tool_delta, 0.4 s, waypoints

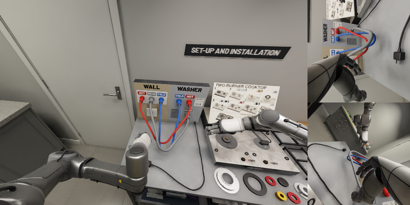R 345 535 397, -21 89 40, -98 -21 -5, 50, tips 13 17 134, 26 84 135, 7 84 135, -11 43 71. L -95 552 343, -58 68 45, -66 -7 -75, 57, tips 13 -14 134, 25 -87 136, 7 -87 135, -11 -43 71. Base. Camera 1590, 0 62 78, 100 0 0

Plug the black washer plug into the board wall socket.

R540496460504500492501t500500500i500500500m500500500r500500500 L589509503478484479499t500499500i500500500m500500500r500500500 B500500500
